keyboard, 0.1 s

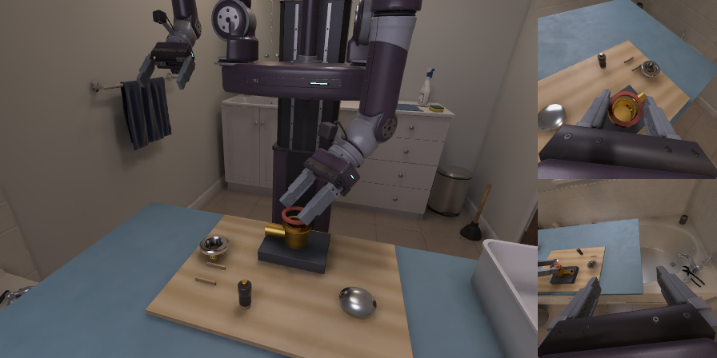R -268 75 742, -15 58 -80, -99 -2 17, 94. L 56 274 463, -68 65 -34, -44 1 90, 56. Base. Camera 1240, 1 42 91, 100 -1 0

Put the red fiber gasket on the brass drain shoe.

L> f3 x3
